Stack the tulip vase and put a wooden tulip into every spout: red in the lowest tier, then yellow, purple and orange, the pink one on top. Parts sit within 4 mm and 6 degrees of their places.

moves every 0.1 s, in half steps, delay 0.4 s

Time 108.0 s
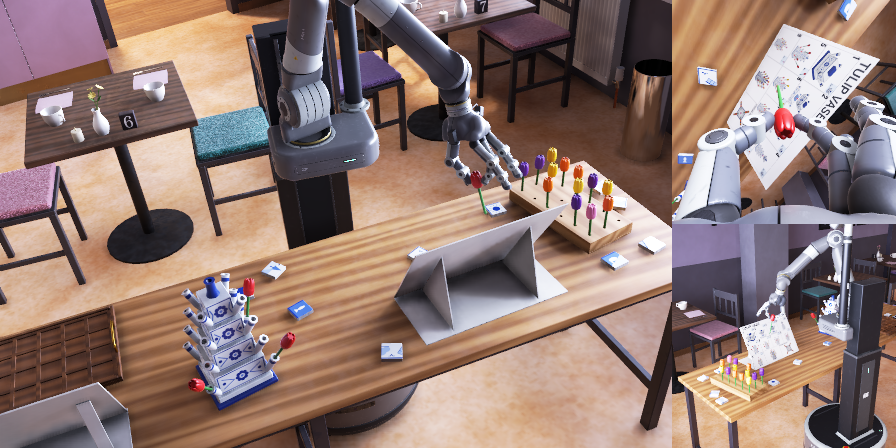C537 R559744605521596481578472444023t500475676i530595676m500521678r470595676e474618646

R397482467505512496500
R395484468505512496500
R394486471502510495500
R394488471503510497500
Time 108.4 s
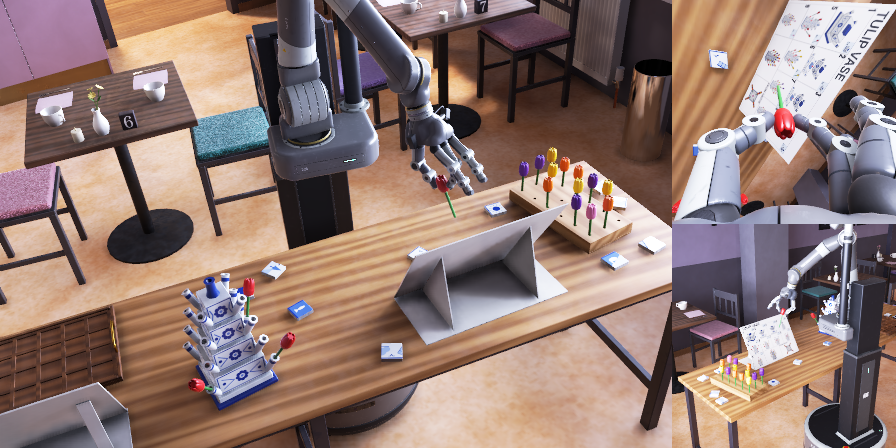C537 R537739596525595482572469438023t500475676i530595676m500521678r470595676e462615661

R395490472503512497500
R393490473503512497500
R391494474503510497500
R393496473504510498500
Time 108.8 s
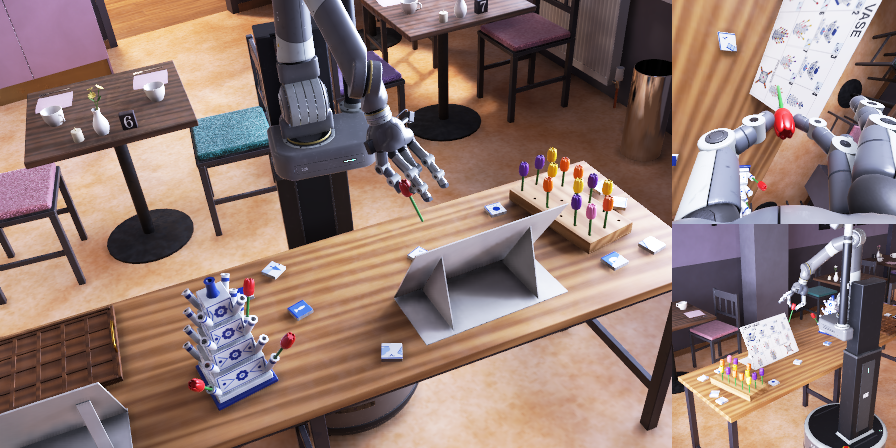C537 R514735590528594482565468431023t500475676i530595676m500521678r470595676e457615673

R391498474504512498500
R392500476502512499500
R392502476502510499500
R391504474502510499500
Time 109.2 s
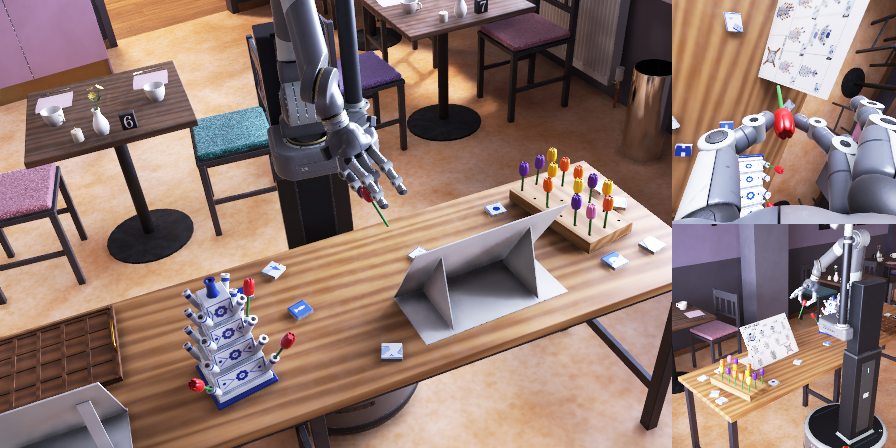C537 R491733584531593482558466425023t500475676i530595676m500521678r470595676e454615678

R391506474502512499500
R392506476501512497500
R393510478501510497500
R392512476502510499500
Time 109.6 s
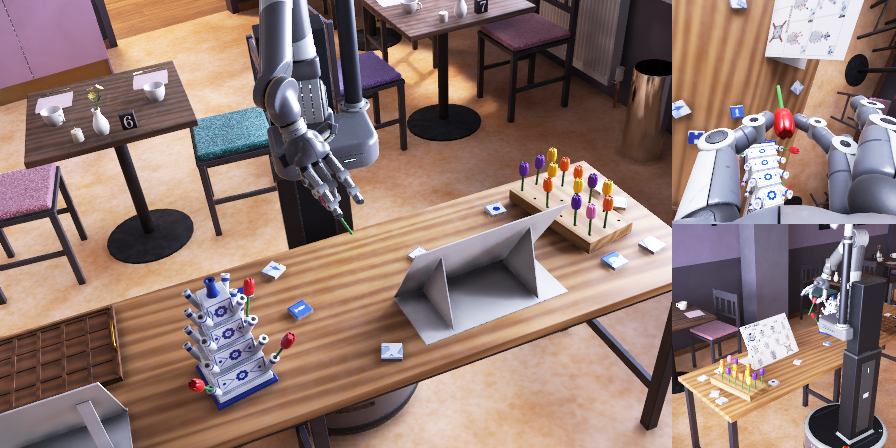C537 R467733579532593480550466421023t500475676i530595676m500521678r470595676e453615675

R392516476502510499500
R394516475502510499500
R394518475499510498500
R396522474499510498500t500510496m500487496
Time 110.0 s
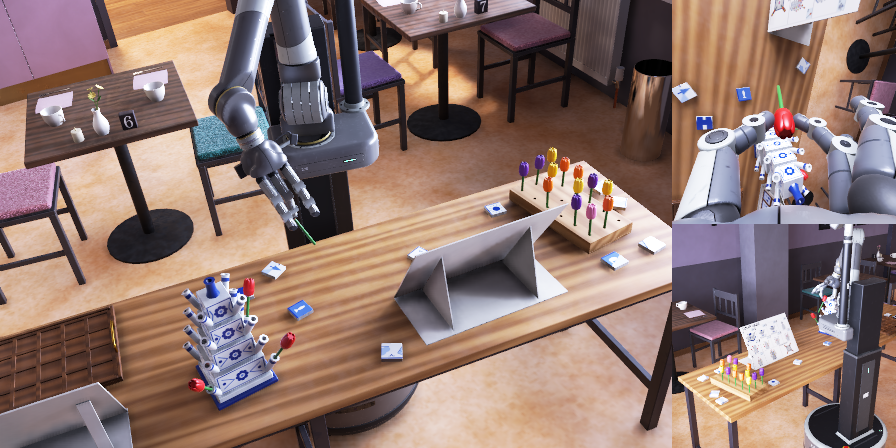C537 R444735573533592479543465417023t500475676i530595676m500521678r470595676e452614665

R396526474499510498500
R398526474499510498500
R398528474501510497500
R399532471499510498500
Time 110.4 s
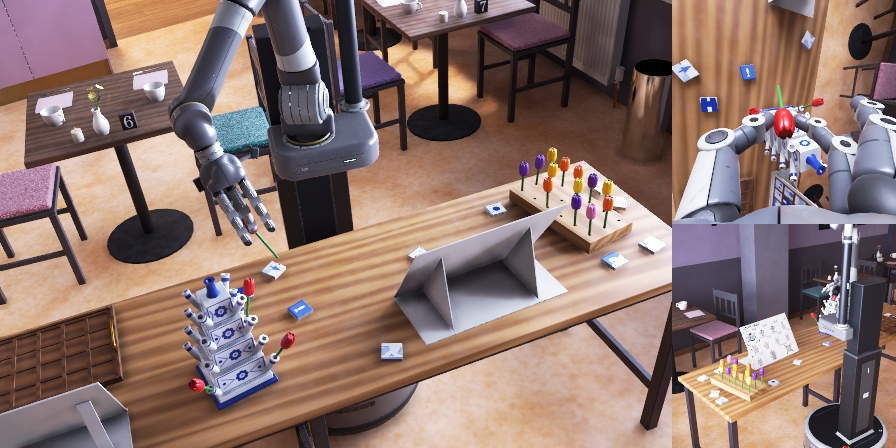C537 R420739568533591477536465413023t500475676i530595676m500521678r470595676e448616648

R400536468500510500500
R402538468499510498500
R405542466499510498500
R407546465499510498500
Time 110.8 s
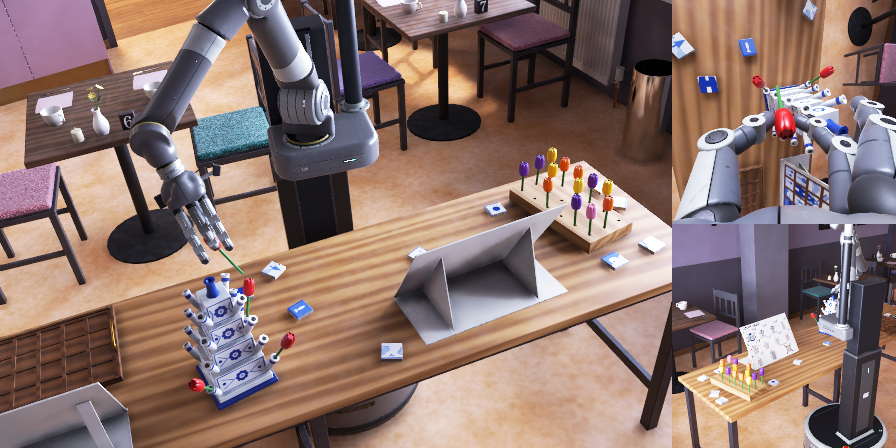C537 R397745562534591475529465411023t500476675i530595676m500522678r470595676e439623629

R412548461499508498500
R418552459499508498500
R427558459499508498500
R440560460499508498500
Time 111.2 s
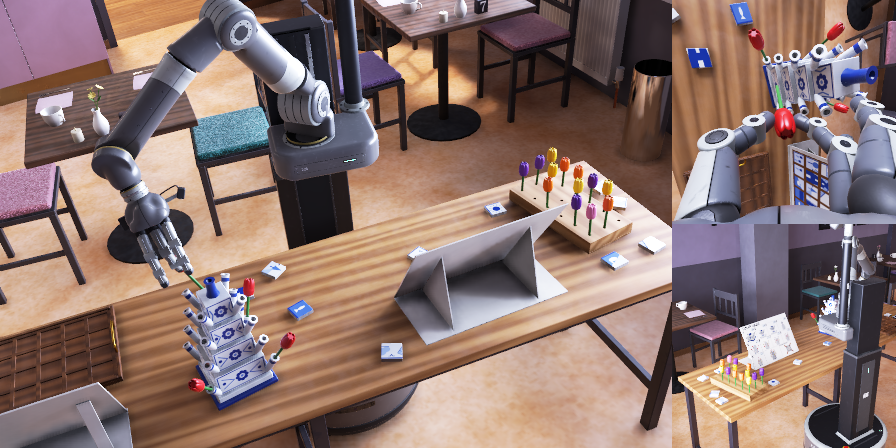C537 R376753555534590473522465409023t500476675i530595676m500522678r470595676e425634614

R468552470
R495538483498504501500
R508518492
R506504498
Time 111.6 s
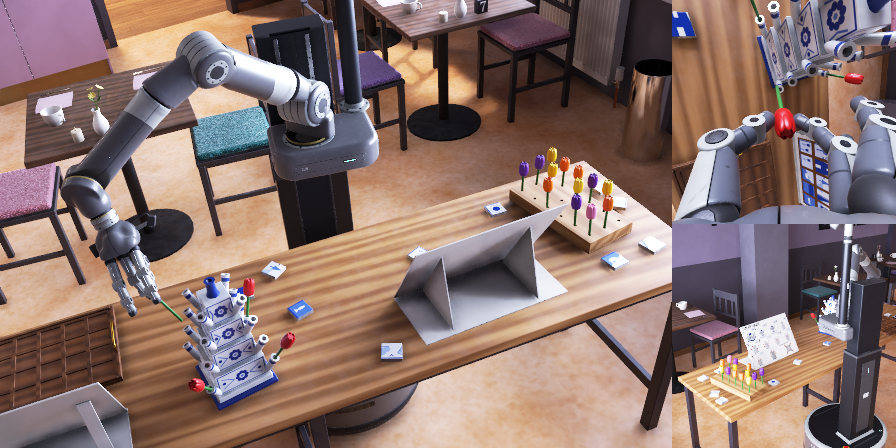C537 R358766546535589472516465408023t500476675i530595676m500522678r470595676e411650604

hold
hold
R512510497497502503500
R523520497
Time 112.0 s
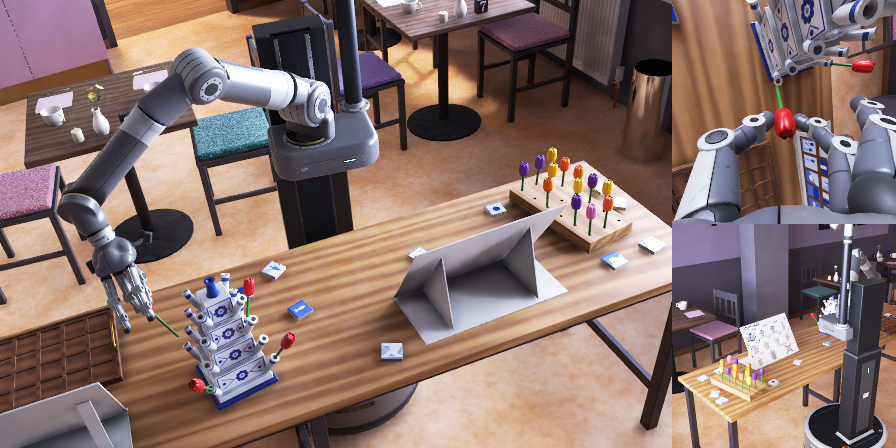C537 R356773543535589471513465407023t500476675i530595676m500522678r470595676e406658600

R524526496496502502500
R517528495e508508488
R517534495
R522536495
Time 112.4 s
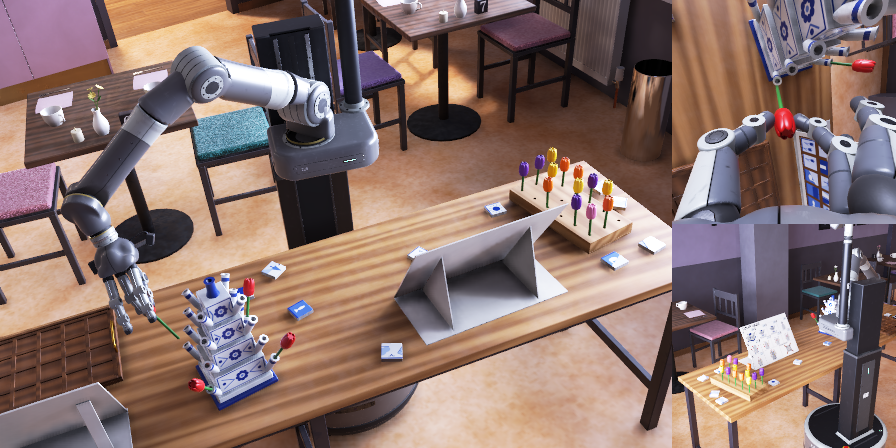C537 R358774542534589470513464408023t500476675i530595676m500522678r470595676e407657601

R522536495
R516530496
R510516498
R504504500
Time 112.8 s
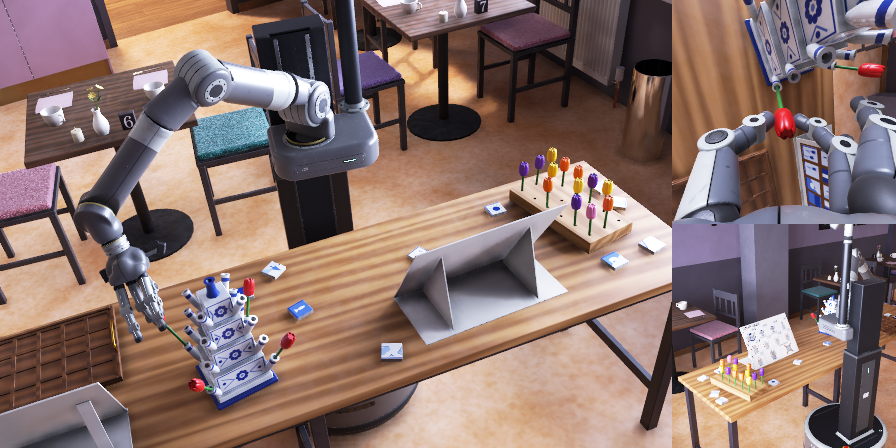C537 R362781541533589468513463408023t500476675i530595676m500522678r470595676e408658598

hold
hold
hold
hold
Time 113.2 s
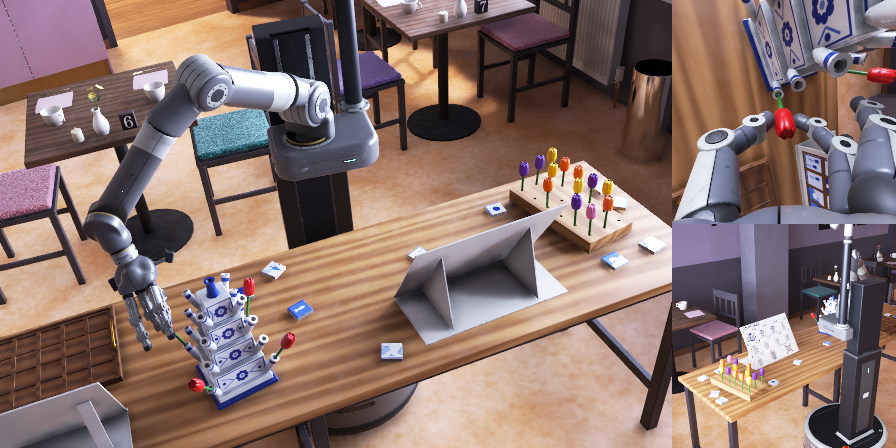C537 R365786540533589468513463408023t500476675i530595676m500522678r470595676e409661597

hold
R498500501
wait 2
R501500502
hold
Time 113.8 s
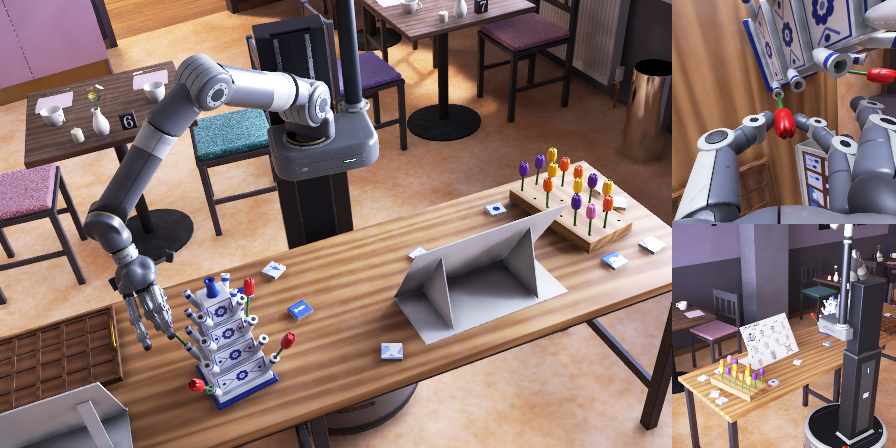C537 R365786541533589468513463408023t500476675i530595676m500522678r470595676e409660597

Rt500505499m500493498
R502502499t500500499m500499500
Rt500498500m500501500
Rt500497500m500503500
R500500500t500496500m500504500
R498498501t500492500i500509496m500509499r500508496
R492484501t500491500i500517491m500509499r500516491
R481462506i500517490m500507500r500517491
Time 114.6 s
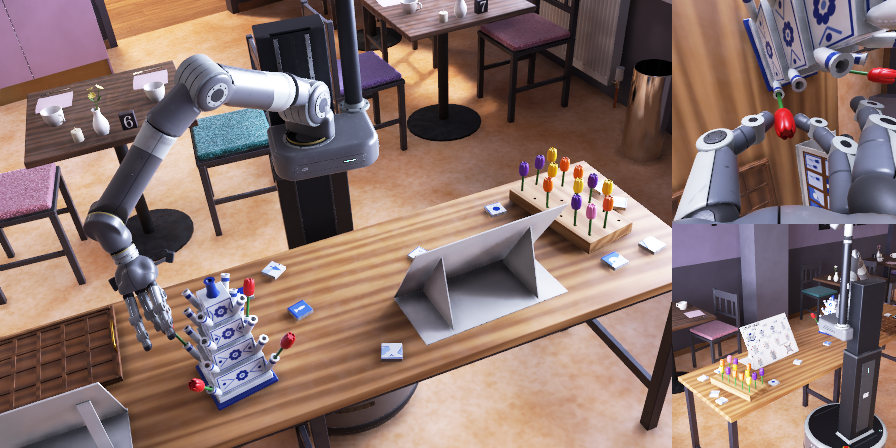C537 R365786541533589468513463408026t500474675i530595676m500524678r470595676e408661597

R474446511i500516489r500516490
R475436513i500514489r500514490
R496432517503502501500i500511492r500511491
R531428526i500507494
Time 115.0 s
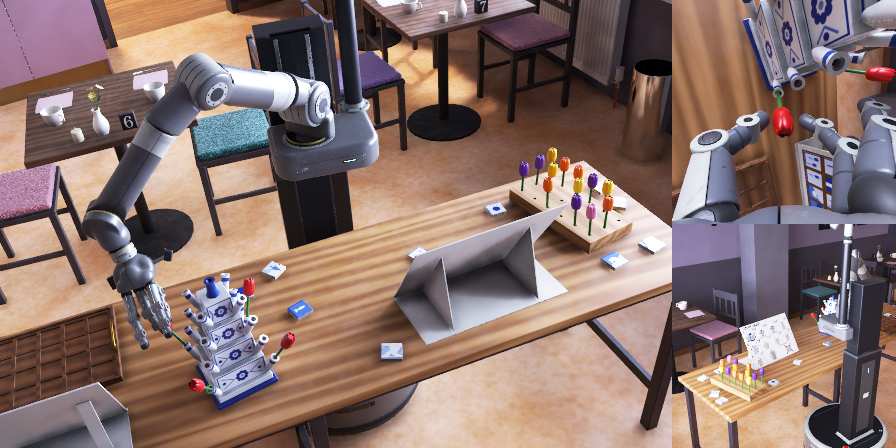C537 R364785541533589468513463408039t500468675i530603673m500531678r470602673e408660597

R563430532505502502500i500503497r500504496
R580438536505504502500e575426534
R592448533505504502500i500505496e579430538
R596454533505502502500i500505496e577436548
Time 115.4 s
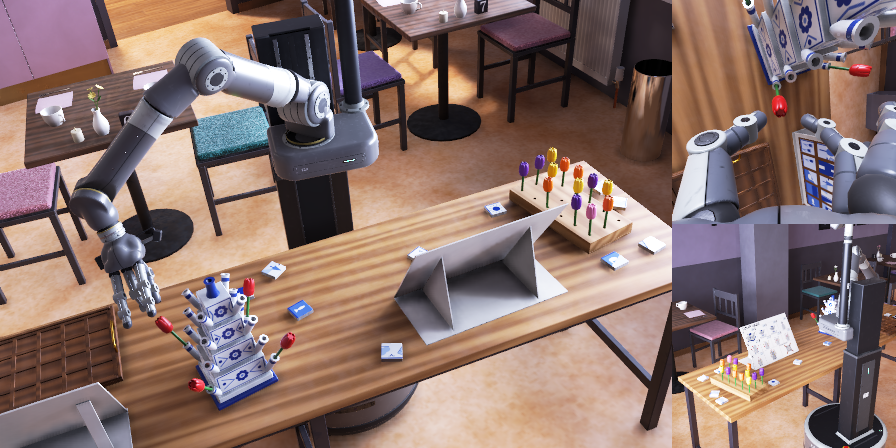C537 R361770544532589469512463408046t500464675i530623658m500534678r470622659e410653602

R598458532505502502500
R602462531507504501500
R579474523
R540490512
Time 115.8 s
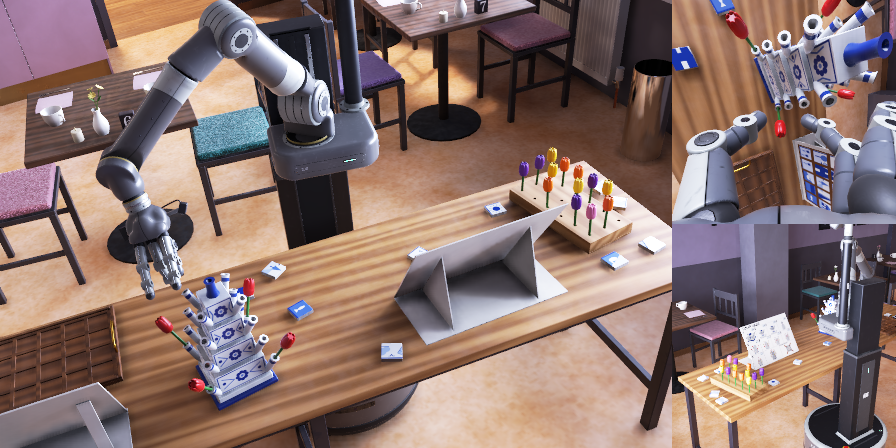C537 R379757552529591470510466407046t500464675i530621660m500534678r470624657e425637610

hold
hold
hold
R545486514503502501500
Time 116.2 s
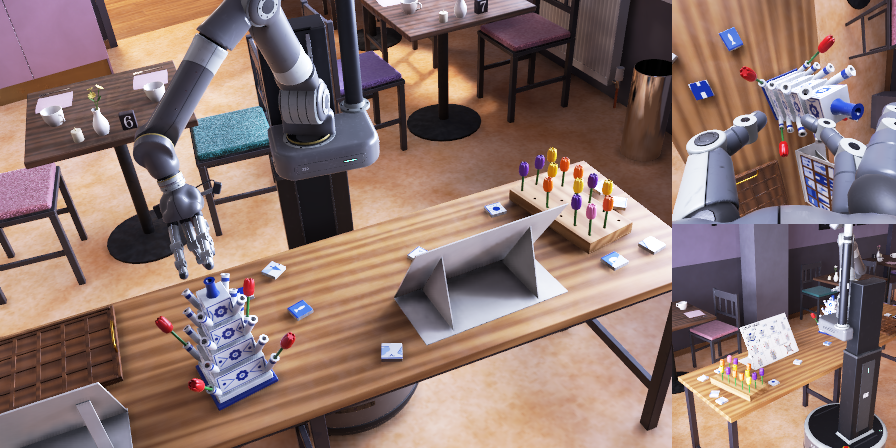C537 R398750558527592472508468405046t500464675i530624657m500534678r470624657e440625623

R588476524503504503500
R608472530504504505500
R606476531506504504500
R603480528505504502500
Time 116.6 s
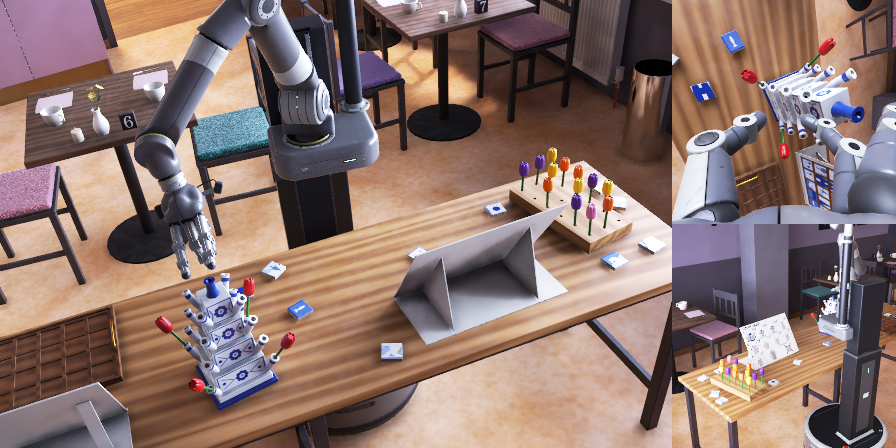C537 R398750558527592473508469405046t500464675i530625657m500534678r470624657e440625623

R606482529505504502500
R606482531505504502500
R606484529507504501500
R606488529508504503500
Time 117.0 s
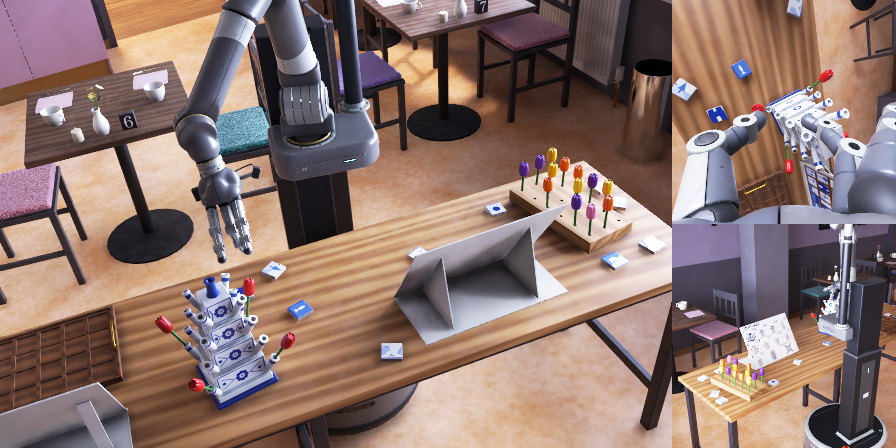C537 R421745565524594474506472404046t500464675i530625657m500534678r470624657e449618641

R606490529506504504500
R606490531505504502500
R607492533505506502500
R605494534505506502500
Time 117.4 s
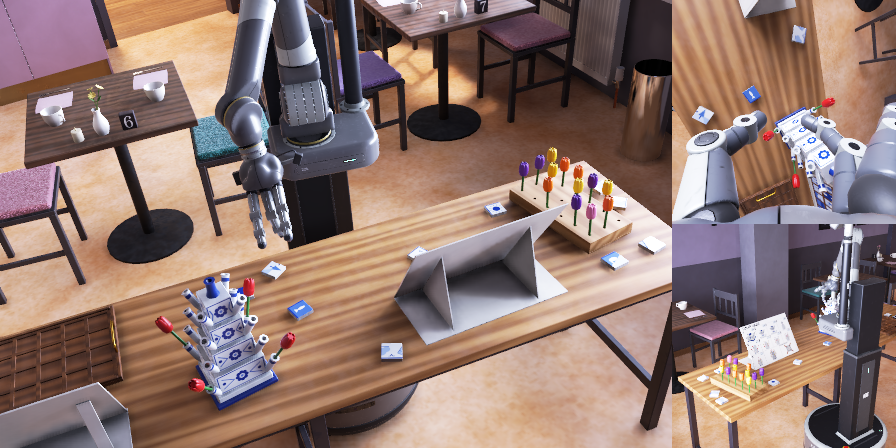C537 R444741571521595477503476403046t500464675i530625657m500534678r470624657e451615660

R605496534505504502500
R605496534507504501500
R603498535506504500500
R604500536504504500500
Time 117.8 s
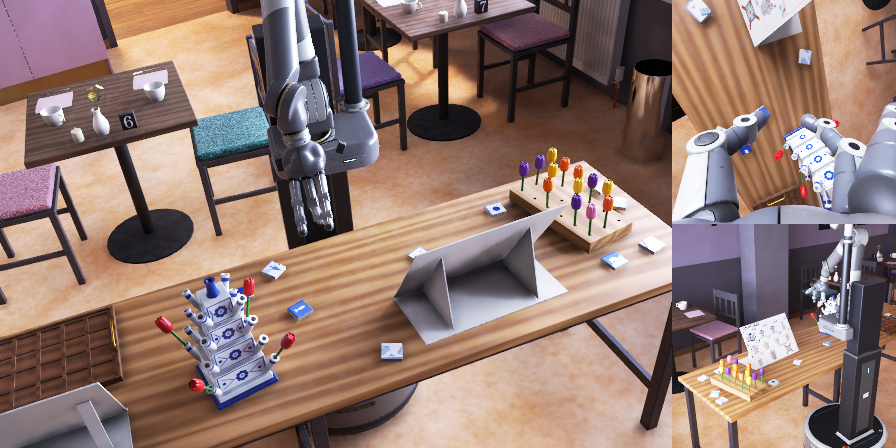C537 R465740577517596480500479402046t500464675i530625657m500534678r470624657e451615671

R605502538505506502500
R603502539505506502500
R603504539505504502500
R602504542505504502500
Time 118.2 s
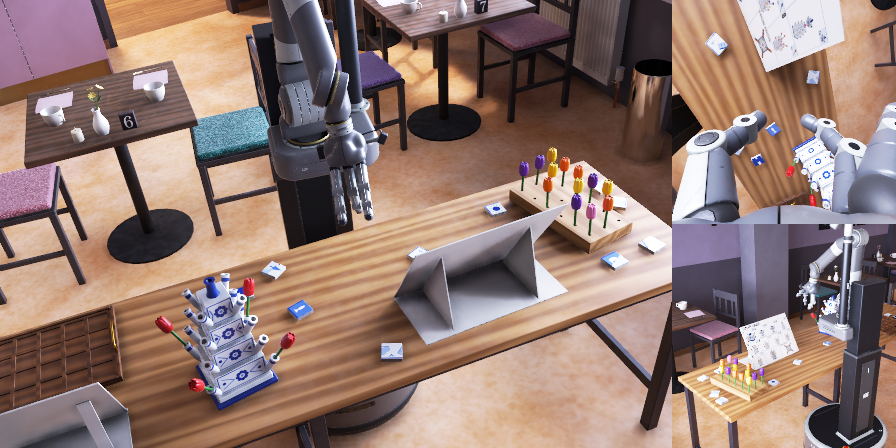C537 R491739586513598483497484401046t500464675i530625657m500534678r470624657e453615673

R600508542505504502500
R601508544504504500500
R599508545504504500500
R598510548505504502500
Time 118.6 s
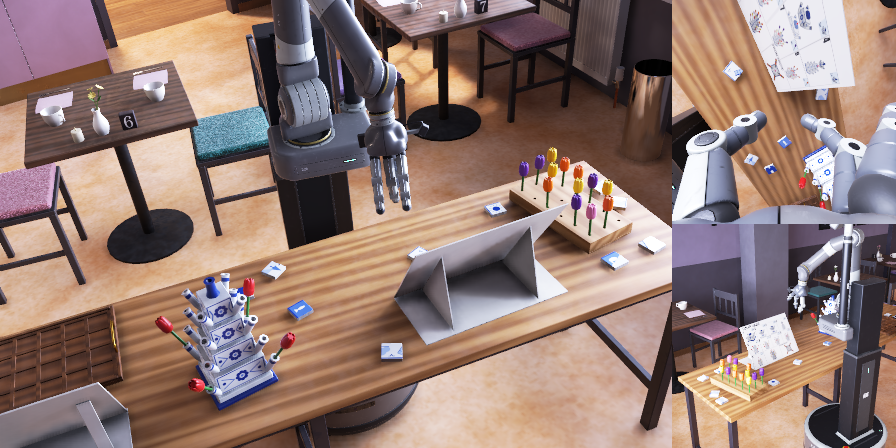C537 R513740595510599486493487401046t500464675i530625657m500534678r470624657e456614669

R599512550505506502500
R597512550503506501500
R596512553503504501500
R594514554503504503500
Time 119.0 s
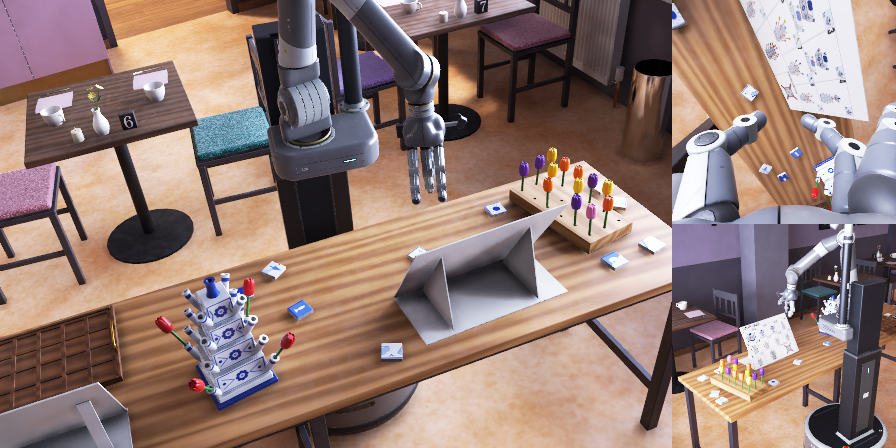C537 R535741605507599489490490401046t500464675i530625657m500534678r470624657e463615659

R592516555503504503500
R593518556504504500500
R590518560504504500500
R588518561503504503500
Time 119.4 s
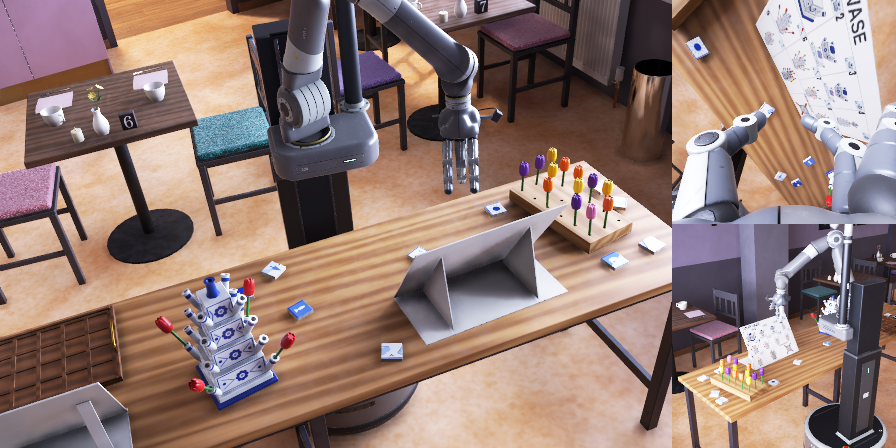C537 R557744616504600491486492401046t500464675i530625657m500534678r470624657e475618647

R587518563503504503500
R586520566503504501500
R584522567503504501500
R582524567503504501500
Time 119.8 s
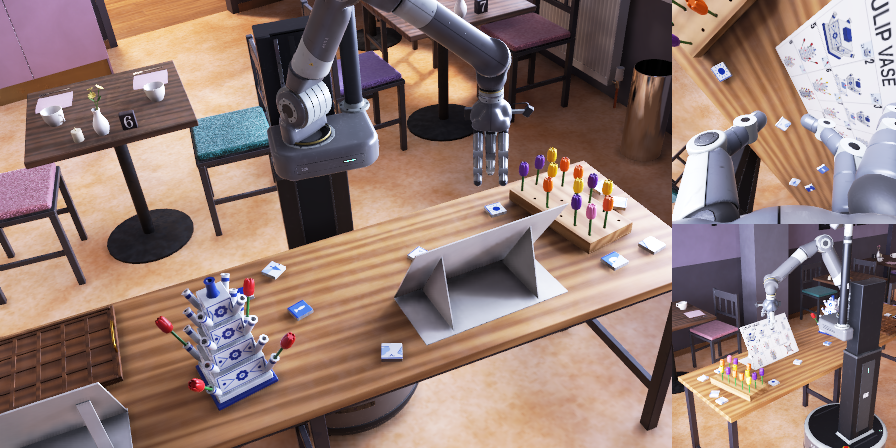C537 R577748629501600494482494402046t500464675i530625657m500534678r470624657e491625640

R581528568503504501500
R578528571503504501500
R576530572503504501500
R574532573504504500500
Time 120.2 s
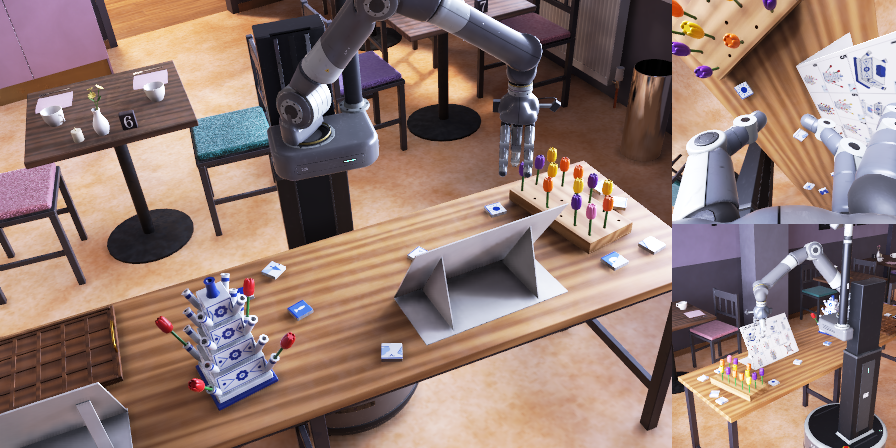C537 R596753643498600496479496402046t500464675i530625657m500534678r470624657e509635639

R570536575504504500500
R566542574
R561548574503502501500
R555560568503504501500
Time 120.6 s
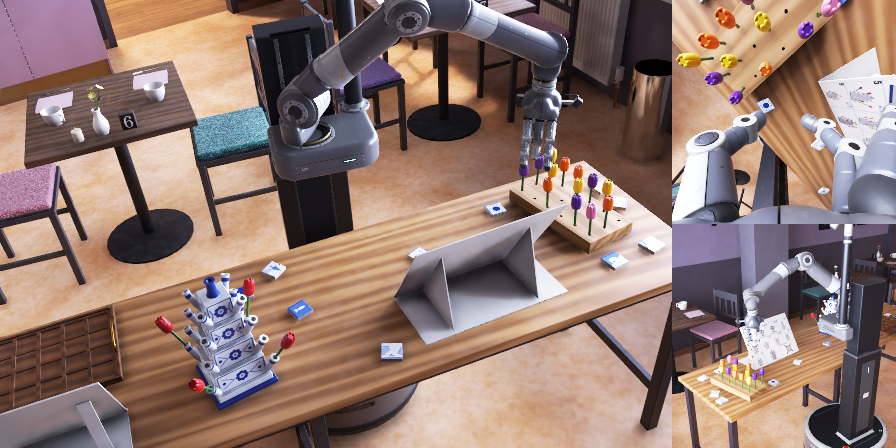C537 R614759659495600498476497403046t500464675i530625657m500534678r470624657e526648645

R546570559502504499500
R529568538502502499500
R513556516
R503530501
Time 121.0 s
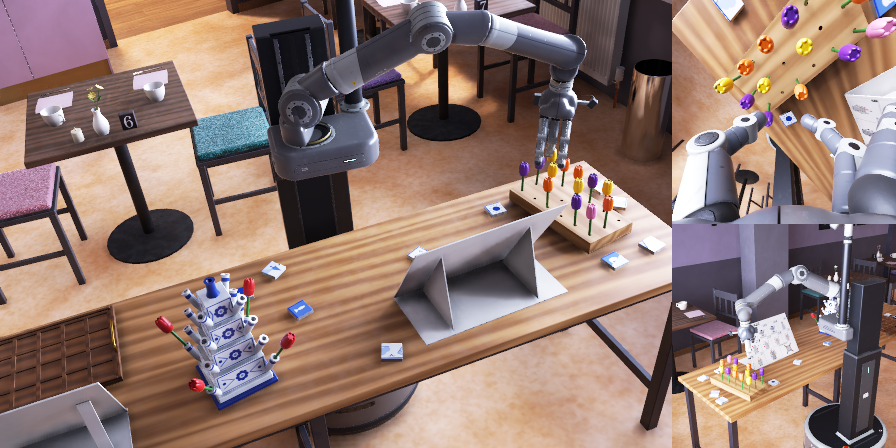C537 R628769675493600501473499404046t500464675i530625657m500534678r470624657e540665654

R499508498
hold
hold
hold
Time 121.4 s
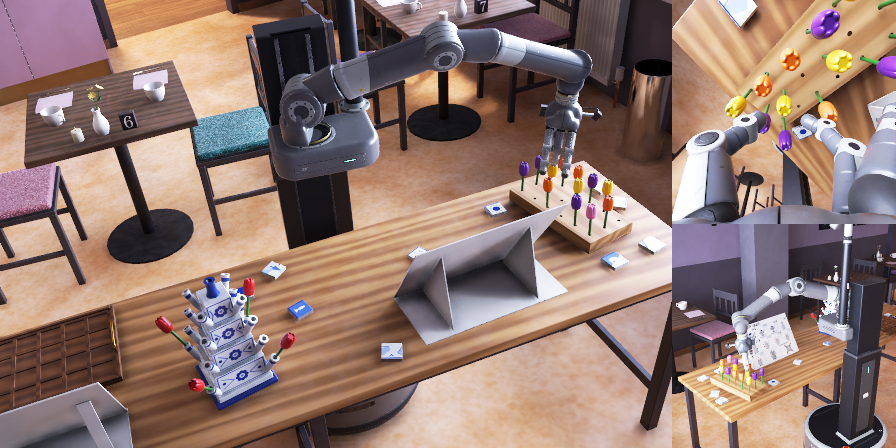C537 R633783683492600502472499404046t500464675i530625657m500534678r470624657e547681661

hold
hold
R499500498
hold
hold
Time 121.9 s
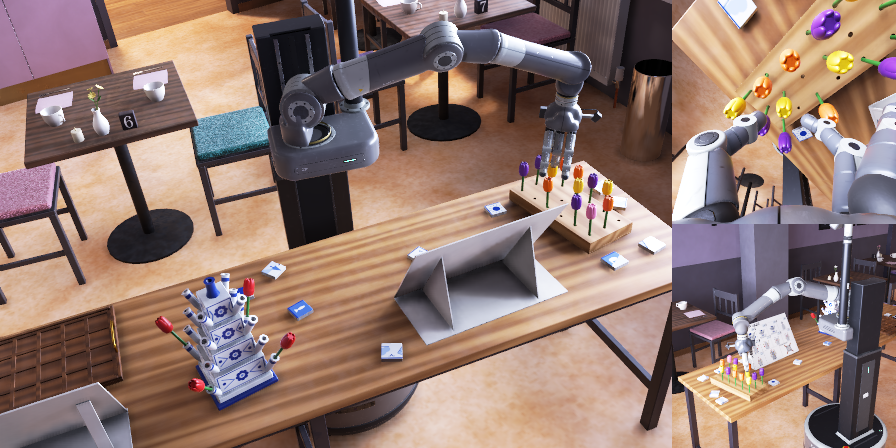C537 R633783682493600502472500404046t500464675i530625657m500534678r470624657e547681661

hold
R497516499t500504501m500495500
R496534500e504516488
R496544500t500504500m500495500e506522489
R500542500t500505500m500495500e503520497
R500532500t500506500m500495500
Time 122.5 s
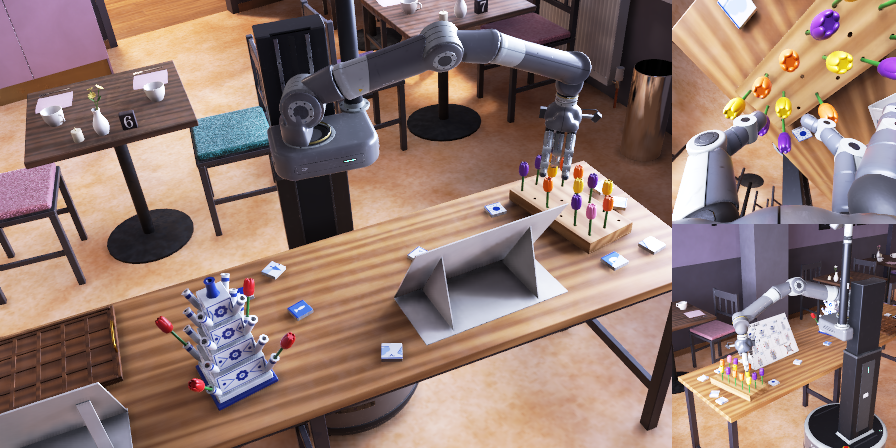C537 R633783682493600502472500404046t500464675i530625657m500534678r470624657e547681661

R500518500m500495500
R500508500t500505500m500495500
R498502501t500505500m500495500
Rt500505500m500495500
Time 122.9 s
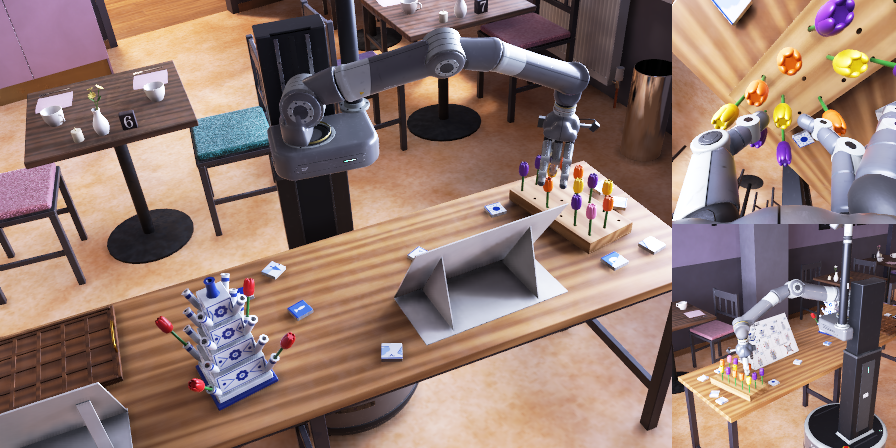C537 R633791682493600502472500404037t500468676i530625657m500528678r470624657e549685659

Rt500502499m500497499
R500496500t500504498i500498502m500492497r500498502
R500492500t500508497i500494505m500486495r500495504
R500470500t500509497i500492507m500485495r500493506
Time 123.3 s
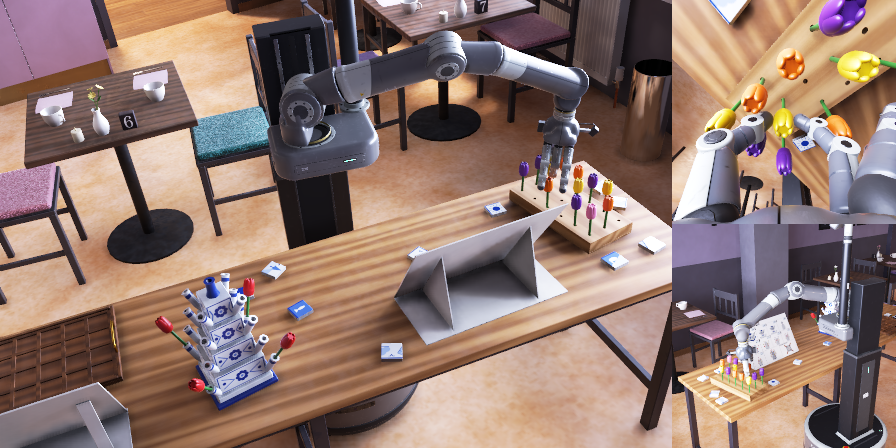C537 R633794682493600502472500404026t500474676i530625657m500523678r470624657e549687659

R497450499t500510497i500492506m500485495r500492506
R497436499i500492506r500492506
R493436494i500492506r500492506
R474450479i500492505r500492505
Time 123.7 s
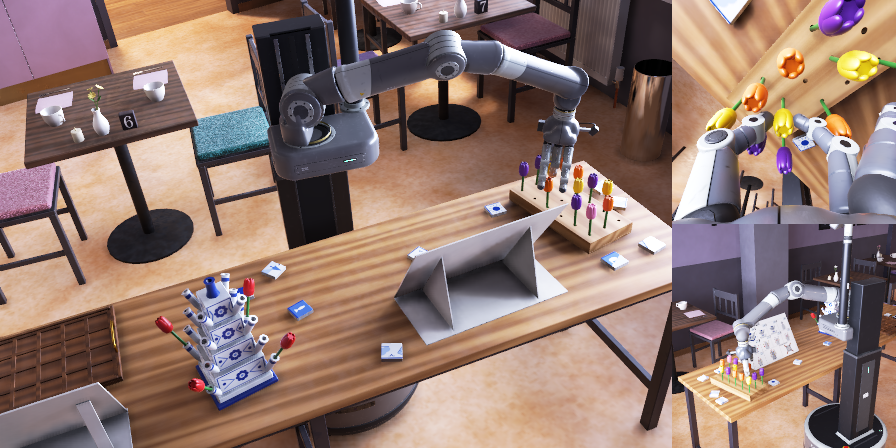C537 R633793682493600502472500404023t500475676i530623659m500522678r470623658e549686659

R450466458i500492505r500492505
R430472443502500499500i500494504r500492505
R417474437503500501500i500493504r500492504
R412476435r500492504
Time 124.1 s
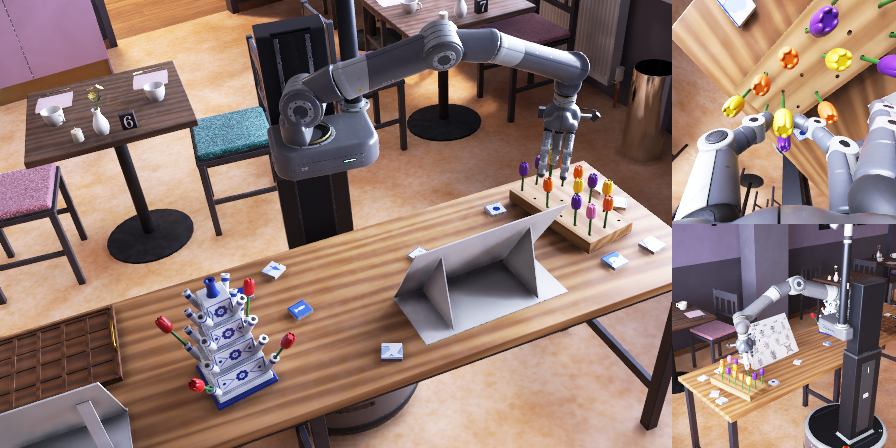C537 R632781682494600502472500404022t500475676i530613667m500521678r470613665e546678659

R417480442i500497501r500493504e445438452
R449488465501500502500i500497501e465466469
R482496488i500497501r500495503
Ri500495502
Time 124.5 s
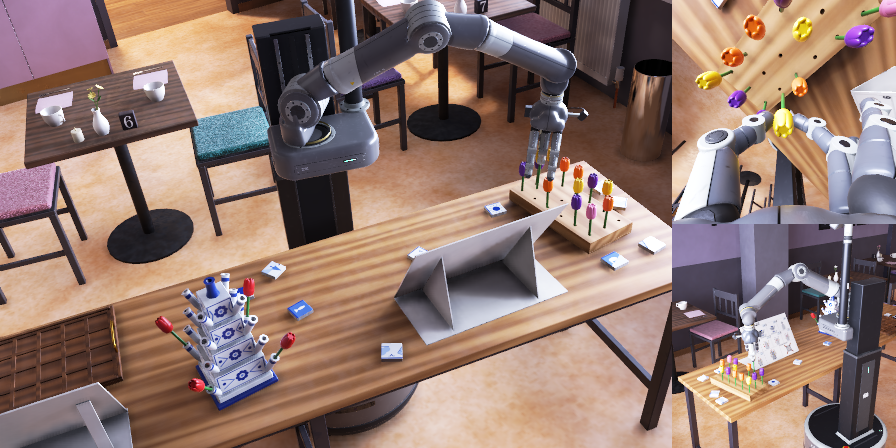C537 R618774671494600503472501404022t500475676i530605672m500521678r470604671e536660649

hold
R493498494501500502500
R461490475
R426484453503500501500
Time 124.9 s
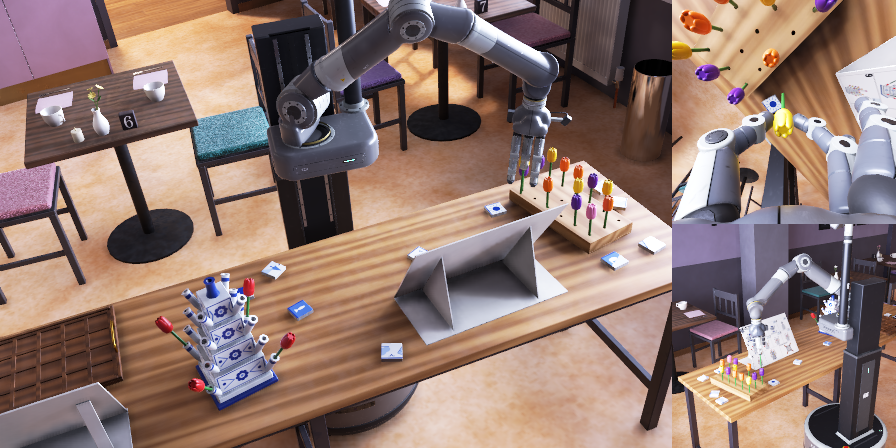C537 R606772662494600503472502404022t500475676i530599674m500521678r470597675e528651642

R406478442504502500500
R404478441504504500500
R407482444504506498500
R405482444504506498500
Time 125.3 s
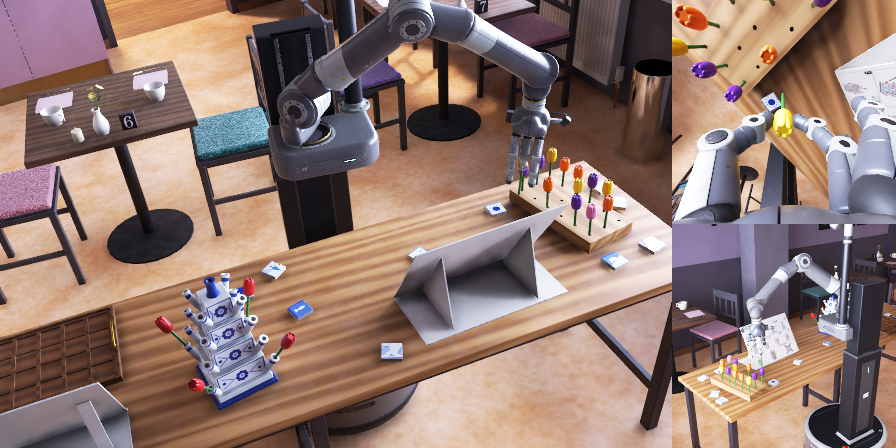C537 R603771660493600504472501404022t500475676i530596676m500521678r470595676e526649641

R402480443504508498500
R403480445504510498500e416456492
R404482447503510497500e414460497
R402482448503508497500e417462509
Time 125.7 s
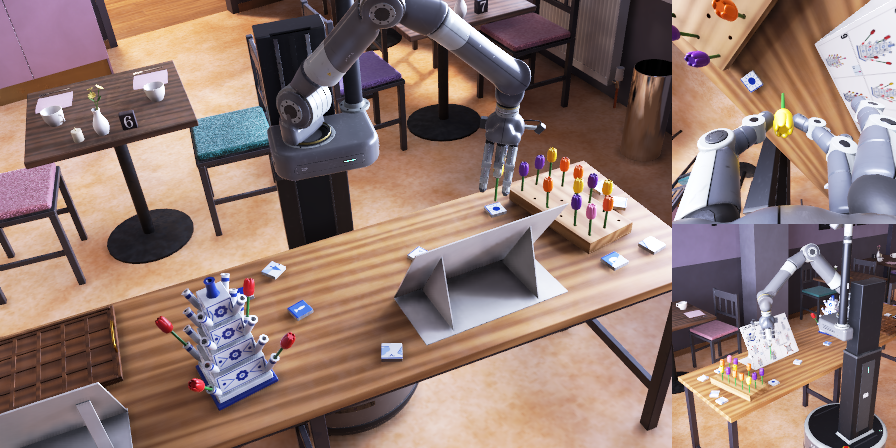C537 R585767649494600506470504405022t500475676i530596676m500521678r470595676e510637635

R400482449506508498500
R403482450506510498500
R403482450503510497500
R401482450503510497500
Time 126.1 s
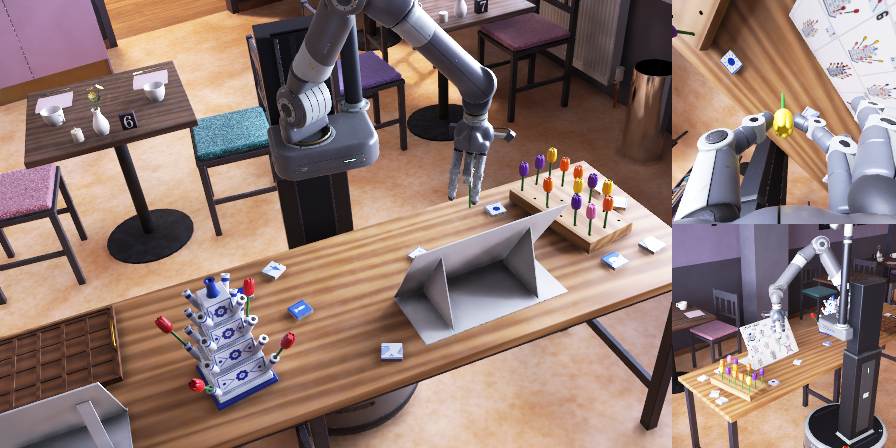C537 R562763636498600509463508407022t500475676i530596676m500521678r470595676e491627634

R400482453503512497500
R402482452503512497500
R402484452503510497500
R400484453501510497500
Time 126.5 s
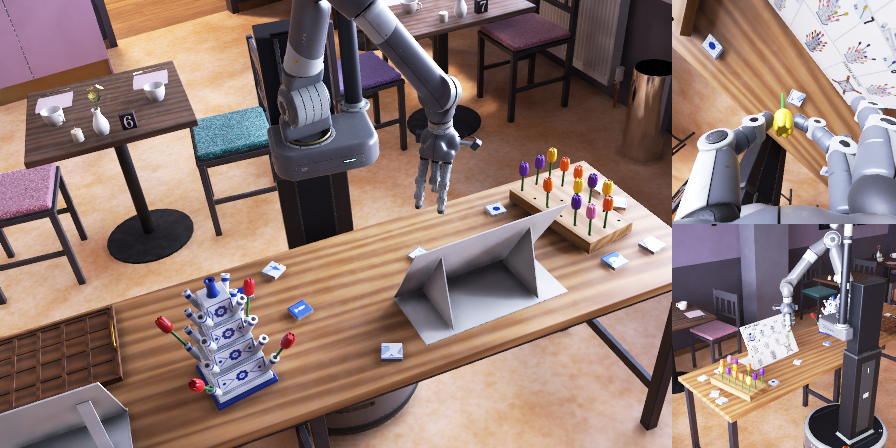C537 R543759626502599512458512410022t500475676i530596676m500521678r470595676e474619640

R398484454500512496500
R398484454500512496500
R398486454500510496500
R398486454500510496500
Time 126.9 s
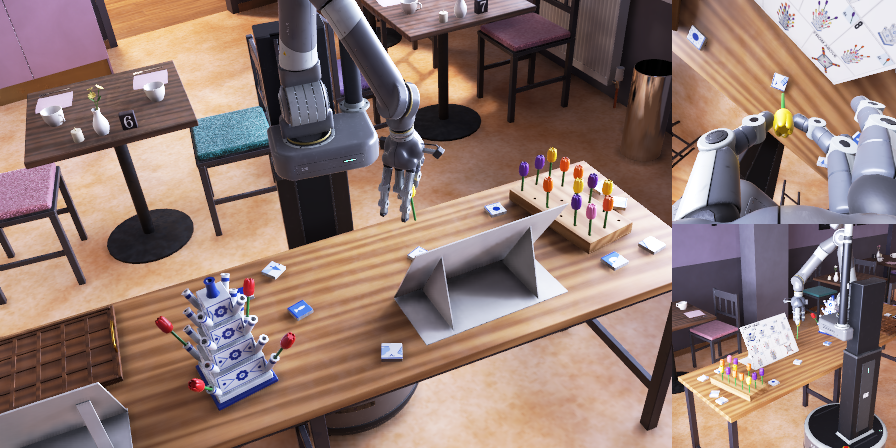C537 R518755614508599514450516415022t500475676i530596676m500521678r470595676e463616652

R398486454500512496500
R399486456498512496500
R397488456498510496500
R396488455498510496500
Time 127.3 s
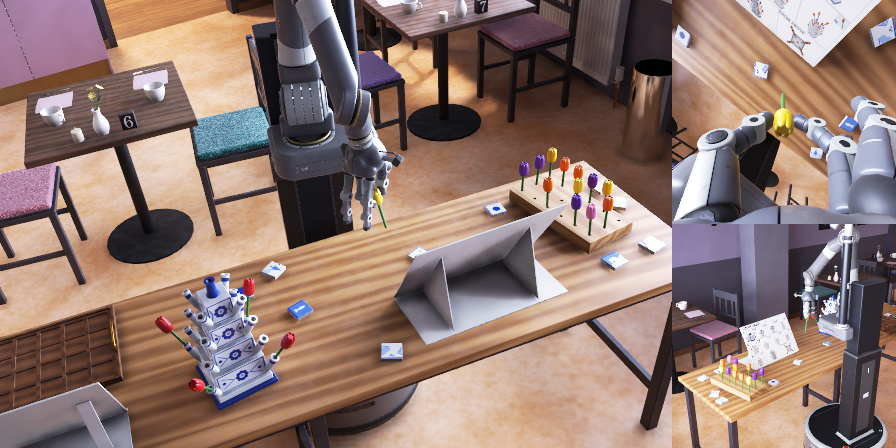C537 R496752604514598513444519419022t500475676i530596676m500521678r470595676e459614660

R396490455498512494500
R396490455498512494500
R397490456498512494500
R397490456498512494500
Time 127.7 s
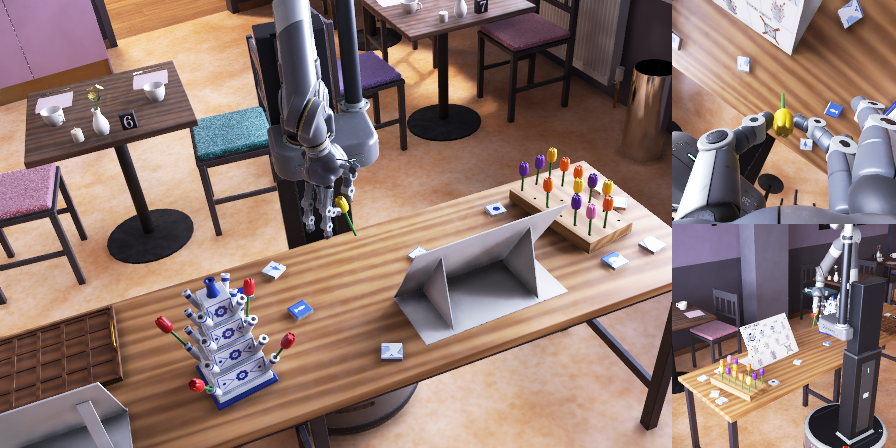C537 R474748595520597511438521424022t500475676i530596676m500521678r470595676e456614660

R397492456498510494500
R395494457497510493500
R395494457497512493500
R396496459497512493500
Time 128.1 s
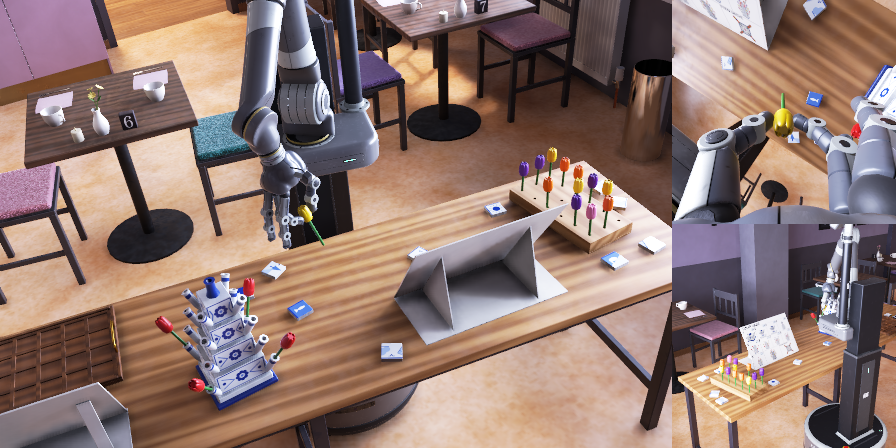C537 R451746585527596507433524430022t500475676i530596676m500521678r470595676e452615652

R398496458497510493500
R397498456495510493500
R397500456496510495500
R400500458498510494500e436536455
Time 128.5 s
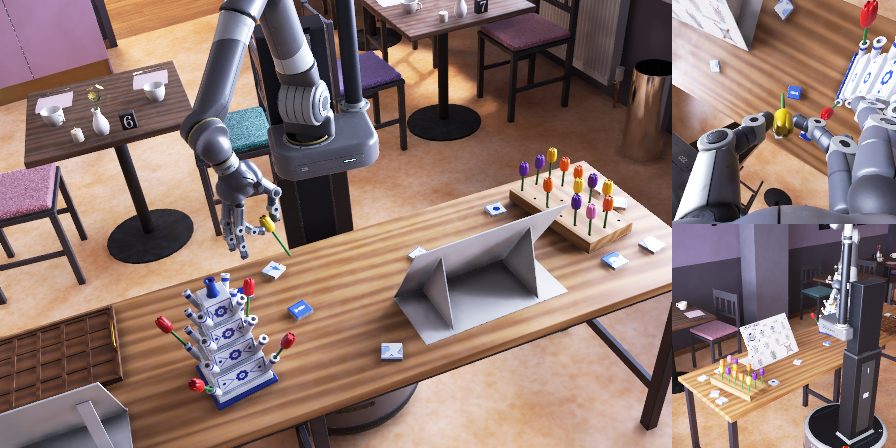C537 R428744575533594503429527435022t500475676i530596676m500521678r470595676e444618641

R399502456497510493500
R397504456497510493500
R399508456497510493500
R401512455498510494500
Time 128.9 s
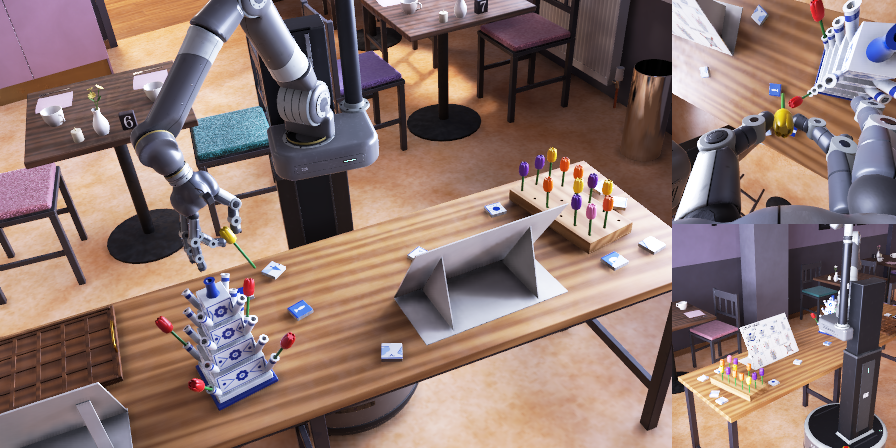C537 R406744566538592498426530440022t500475676i530596676m500521678r470595676e432624629

R402516452498510494500
R406522451498508494500
R417534452497506497500
R436544457497504499500
